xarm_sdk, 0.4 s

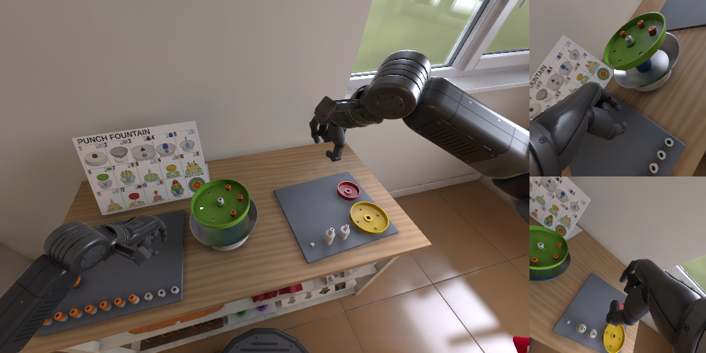R 475 -138 1132, 0 1 -100, 94 34 0, 25, tips 16 19 106, 16 75 108, 6 44 75, -10 41 66, -21 39 59. L 346 292 904, 0 0 -100, -97 24 0, 13, tips 15 -27 125, 15 -67 126, 7 -43 74, -10 -40 66, -21 -39 59. Base. Head 0 46. Camera 73 1 1459, 69 0 -72, 0 -100 0
right.set_servo_cartesian([475.0, -137.9, 1132.1, 179.7, -0.3, 110.2])
right.set_gripper_position(219)
right.move_thumb(16.5, 19.4, 106.1)
right.move_index(16.3, 74.7, 107.5)
right.move_middle(6.3, 43.5, 74.8)
right.move_ring(-9.7, 40.6, 65.7)
right.move_little(-21.4, 38.9, 59.4)
left.set_servo_cartesian([345.6, 292.5, 903.8, -179.8, 0.1, -103.9])
left.set_gripper_position(119)
left.move_thumb(14.5, -26.8, 124.9)
left.move_index(15.2, -67.2, 125.8)
left.move_middle(6.7, -43.2, 73.6)
left.move_ring(-10.1, -39.8, 65.7)
left.move_little(-21.5, -39.0, 59.1)
base.move(0.0, 0.0, 0.0)
head.move(0.0, 45.8)

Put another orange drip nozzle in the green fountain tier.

right.set_servo_cartesian([474.5, -137.9, 1131.9, 179.7, -0.2, 110.1])
right.set_gripper_position(224)
right.move_index(16.1, 74.7, 107.6)
right.move_middle(6.3, 43.2, 74.7)
right.move_ring(-9.7, 40.6, 65.5)
right.move_little(-21.2, 38.9, 59.4)
left.set_servo_cartesian([277.8, 349.7, 848.1, -180.0, 0.2, -99.9])
left.set_gripper_position(121)
left.move_thumb(14.7, -26.6, 124.9)
left.move_index(15.1, -67.1, 125.8)
left.move_middle(6.6, -43.3, 73.3)
left.move_ring(-10.1, -39.7, 66.2)
left.move_little(-21.1, -38.7, 58.5)
